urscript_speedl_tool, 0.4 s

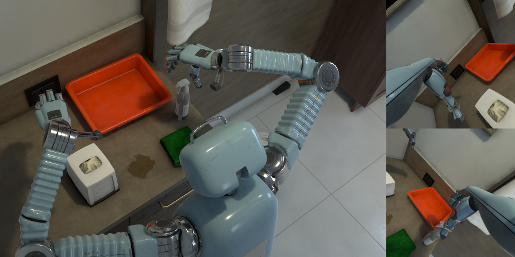R 79 1208 992, 0 100 1, -81 0 58, 88, tips 16 34 128, 25 138 127, 6 139 127, -11 139 122, -27 141 106. L -266 1216 791, -1 100 0, 35 0 -94, 108, tips 16 -10 119, 25 -170 118, 7 -170 118, -11 -171 113, -28 -166 93. Camera 2315, 7 83 55, 100 -9 0

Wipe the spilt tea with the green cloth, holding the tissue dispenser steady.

speedl(in_tool([0.032, -0.041, 0.107, 0.00, 0.00, -0.69]), a=5) # right
rq_move(59) # right
set_thumb([0.000, 0.002, 0.000]) # right
set_index([0.000, -0.003, 0.000]) # right
set_middle([0.000, 0.000, 0.000]) # right
set_ring([0.000, 0.000, 0.000]) # right
set_little([0.000, 0.000, 0.000]) # right
speedl(in_tool([0.029, 0.026, 0.057, 0.00, 0.01, 0.68]), a=5) # left
rq_move(0) # left
set_thumb([0.000, 0.000, 0.000]) # left
set_index([0.000, 0.000, 0.000]) # left
set_middle([0.000, 0.000, 0.000]) # left
set_ring([0.000, 0.000, 0.000]) # left
set_little([0.000, 0.000, 0.000]) # left
